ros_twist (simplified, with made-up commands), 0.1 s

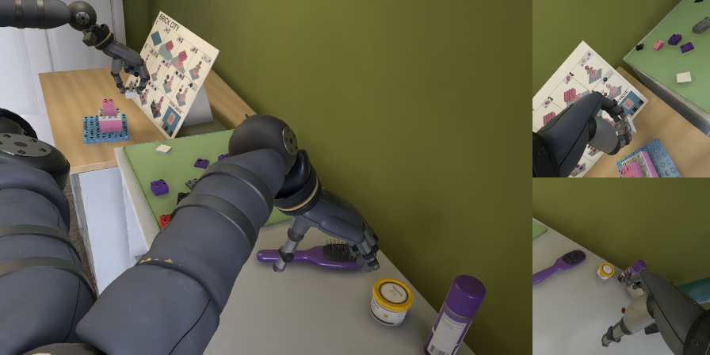R 370 -449 1051, 0 0 -100, 88 -48 0, 96, tips 15 -12 123, 21 106 124, 4 106 125, -13 107 122, -28 104 102. L 567 388 952, 1 0 -100, -88 47 0, 25, tips 15 -26 124, 22 -67 125, 5 -66 125, -10 -43 56, -22 -42 51. Base. Camera -37 -701 1492, 62 56 -56, 71 -70 9

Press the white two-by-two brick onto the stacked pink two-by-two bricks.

right_twist: {linear: {x: 0.000, y: 0.000, z: 0.000}, angular: {x: 0.00, y: 0.00, z: 0.00}}
right_gripper: {position: 0.096}
right_thumb: {thumb_x: 0.000, thumb_y: 0.000, thumb_z: 0.000}
right_index: {index_x: 0.000, index_y: 0.000, index_z: 0.000}
right_middle: {middle_x: 0.000, middle_y: 0.000, middle_z: 0.000}
right_ring: {ring_x: 0.000, ring_y: 0.000, ring_z: 0.000}
right_little: {little_x: 0.000, little_y: 0.000, little_z: 0.000}
left_twist: {linear: {x: -0.071, y: 0.198, z: -0.016}, angular: {x: 0.00, y: -0.02, z: 0.15}}
left_gripper: {position: 0.010}
left_thumb: {thumb_x: 0.000, thumb_y: 0.000, thumb_z: 0.000}
left_index: {index_x: 0.000, index_y: 0.000, index_z: 0.000}
left_middle: {middle_x: 0.000, middle_y: 0.000, middle_z: 0.000}
left_ring: {ring_x: 0.000, ring_y: 0.000, ring_z: 0.000}
left_little: {little_x: 0.000, little_y: 0.000, little_z: 0.000}
cmd_vel: {linear: {x: 0.000, y: 0.000}, angular: {z: 0.00}}
